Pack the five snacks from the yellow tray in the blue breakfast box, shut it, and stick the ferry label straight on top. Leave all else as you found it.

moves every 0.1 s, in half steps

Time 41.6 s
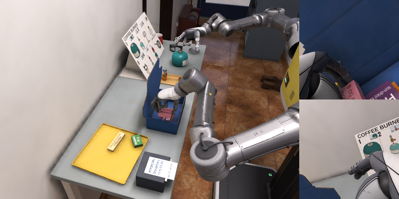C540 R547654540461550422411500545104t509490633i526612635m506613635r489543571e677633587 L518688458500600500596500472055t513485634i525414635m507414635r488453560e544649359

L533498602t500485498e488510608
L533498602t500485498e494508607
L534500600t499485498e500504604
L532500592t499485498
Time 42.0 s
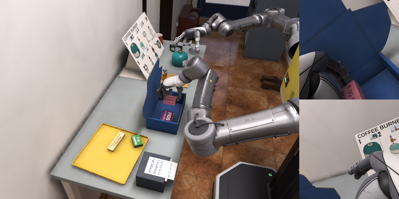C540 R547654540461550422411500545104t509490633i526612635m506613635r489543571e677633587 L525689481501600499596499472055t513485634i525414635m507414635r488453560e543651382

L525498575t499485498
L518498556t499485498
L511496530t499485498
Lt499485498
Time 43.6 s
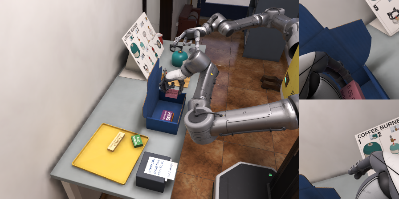C540 R547654540461550422411500545104t509490633i526612635m506613635r489543571e677633587 L528690491500600500596500472055t513485634i525414635m507414635r488453560e544652395

L501556497t499485498e511524494
L502566499t499485498e512526496
L504566498t499485498e514528497
L504556498t499485498
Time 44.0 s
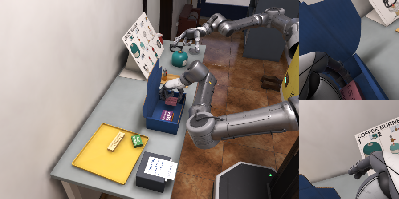C540 R547654540461550422411500545104t509490633i526612635m506613635r489543571e677634587 L528704491501600499596499472055t513485634i525414635m507414635r488453560e547657395

L501542497t499485498
L501532497t499485498
L501520497t499493499i500504500m500504499
Lt500499500i500501500m500501500
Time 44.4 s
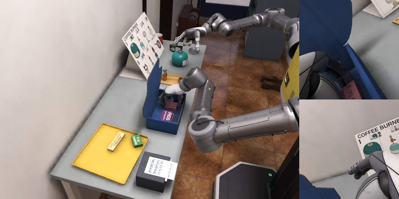C540 R547654540461550422411500545104t509490633i526612635m506613635r489543571e677633587 L528711491500600500596499472056t513486634i525414635m507414635r488453560e549661394

Lt500501500i500499500m500499500
hold
Li500499500m500499500
Lt500501500i500498500m500498500
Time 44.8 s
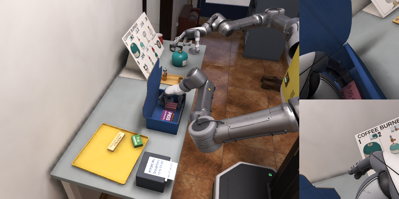C540 R547654540461550422411500545104t509490633i526612635m506613635r489543571e677633587 L528712491500600500596500472059t512488634i526412635m507412635r488453560e549661394

Lt499505500i500495500m500495500
Lt499507500i500494500m500493500r500502505
Lt499504500i500495500m500495500r500501505
Lr500501506
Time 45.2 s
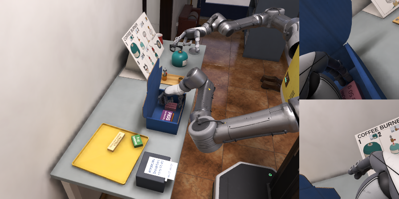C540 R547654540461550422411500545104t509490633i526612635m506613635r489543571e677633587 L528711491500600500596500472071t511493634i526406635m507406635r489455564e549661394

Lr501501505
Lr501501505
Lr500501504
Lr500501502
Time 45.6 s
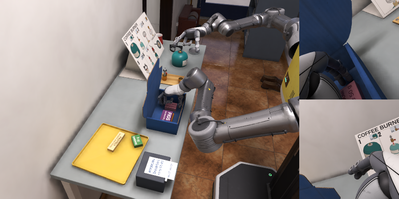C540 R547654540461550422411500545104t509490633i526612635m506613635r489543571e677633587 L528711491500600500596500472072t511493634i526405635m507405635r489456570e549661394

hold
L501484497
L501458497
L502432499e482466505
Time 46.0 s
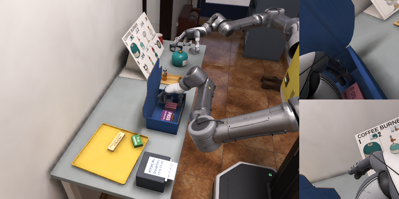C540 R547654540461550422411500545104t509490633i526612635m506613635r489543571e677633587 L528708491500600500596500472072t511493634i526405635m507405635r489457571e548660394

L504416498e479458507
L499416485t500498500i500504500m500503500e478460493
L494428458t501496500i500505500m500505500
L490452429i500505500m500505500
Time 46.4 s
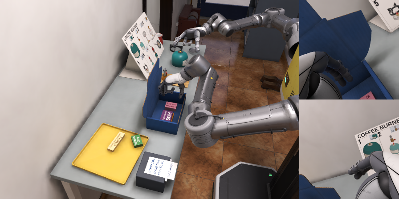C540 R547654540461550422411500545104t509490633i526612635m506613635r489543571e677633587 L527691488500600500596500472067t512491634i526409635m507408635r489457571e544652391

L485478402t501496500i500505500m500505500
L481498386t501496500m500504500e498498393
L480504382t501496500e504494385
L482504383t500499500i500501500e511492386
